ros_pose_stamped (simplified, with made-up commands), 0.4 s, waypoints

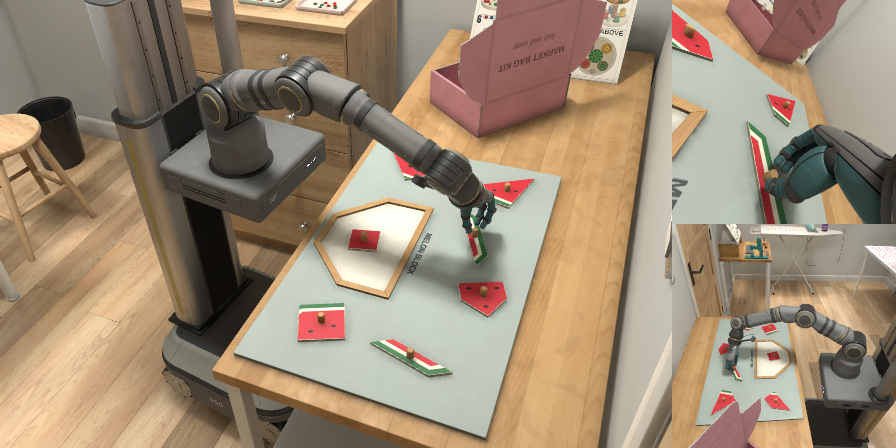R 618 30 44, 0 0 -100, 34 94 0, 17, tips 13 24 105, 18 54 105, 4 54 105. Base. Camera 916 -922 884, -42 64 -65, 86 51 -5
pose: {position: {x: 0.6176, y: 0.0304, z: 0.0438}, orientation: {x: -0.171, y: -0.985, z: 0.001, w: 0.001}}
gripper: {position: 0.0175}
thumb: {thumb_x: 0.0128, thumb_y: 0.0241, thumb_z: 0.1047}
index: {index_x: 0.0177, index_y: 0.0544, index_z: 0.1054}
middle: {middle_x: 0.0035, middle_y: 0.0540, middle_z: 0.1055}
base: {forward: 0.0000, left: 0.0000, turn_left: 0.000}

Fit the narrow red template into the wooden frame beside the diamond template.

pose: {position: {x: 0.6174, y: 0.0311, z: 0.0306}, orientation: {x: -0.171, y: -0.985, z: 0.001, w: 0.002}}
gripper: {position: 0.0017}
thumb: {thumb_x: 0.0129, thumb_y: 0.0324, thumb_z: 0.1047}
index: {index_x: 0.0177, index_y: 0.0464, index_z: 0.1054}
middle: {middle_x: 0.0035, middle_y: 0.0449, middle_z: 0.1055}
